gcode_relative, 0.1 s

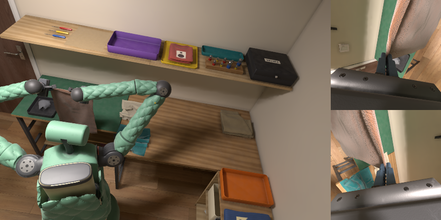R 447 -122 449, 68 -24 -69, 65 -23 72, 4. L 536 127 450, 68 -25 -69, -65 23 -72, 4. Base. Camera -694 -215 1547, 63 -27 -73, -24 -96 15

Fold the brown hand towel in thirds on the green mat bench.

T1 G91 G1 X8.1 Y-2.0 Z-1.0 A0.0 B0.0 C0.0 S1.3
T2 G91 G1 X7.0 Y-2.9 Z-1.1 A0.0 B0.0 C0.0 S2.2
